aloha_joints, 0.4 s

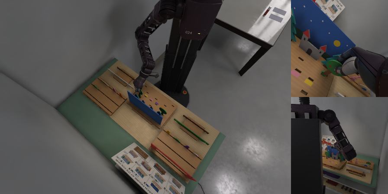R joints -21 31 -6 122 -10 -69 57, 355 -287 997, 10 -6 -99, 85 -52 11, 0, tips 13 32 105, 20 46 105, 6 43 105, -8 36 47, -18 35 42. Torso joints 916. Base. Camera 846 -175 1953, -42 -6 -90, -14 99 0
[-0.371, 0.534, -0.110, 2.136, -0.176, -1.199, 1.002, 0.00, 0.013, 0.032, 0.105, 0.020, 0.046, 0.105, 0.006, 0.043, 0.105, -0.008, 0.036, 0.047, -0.018, 0.035, 0.042, 0.916, 0.000, 0.000, 0.000]

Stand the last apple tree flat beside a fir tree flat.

[-0.388, 0.590, -0.121, 2.123, -0.136, -1.122, 0.959, 0.00, 0.014, 0.044, 0.100, 0.019, 0.041, 0.104, 0.005, 0.036, 0.101, -0.008, 0.035, 0.048, -0.018, 0.035, 0.042, 0.916, 0.000, 0.000, 0.000]
